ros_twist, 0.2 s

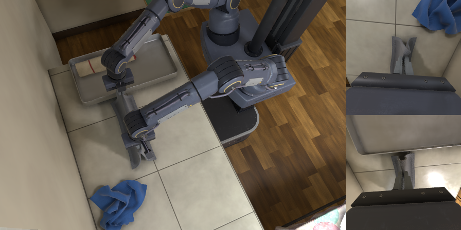R 625 11 142, -1 0 -100, -100 1 1, 5. L 635 253 142, 0 1 -100, 100 -1 0, 5. Base. Camera 714 575 1230, -21 -33 -92, -92 39 7

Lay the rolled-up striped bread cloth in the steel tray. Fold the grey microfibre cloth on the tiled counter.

right_twist: {linear: {x: -0.028, y: 0.005, z: 0.109}, angular: {x: -0.01, y: -0.05, z: -0.26}}
right_gripper: {position: 0.006}
left_twist: {linear: {x: 0.007, y: -0.004, z: 0.113}, angular: {x: -0.04, y: -0.03, z: -0.26}}
left_gripper: {position: 0.007}
cmd_vel: {linear: {x: 0.000, y: 0.000}, angular: {z: 0.00}}
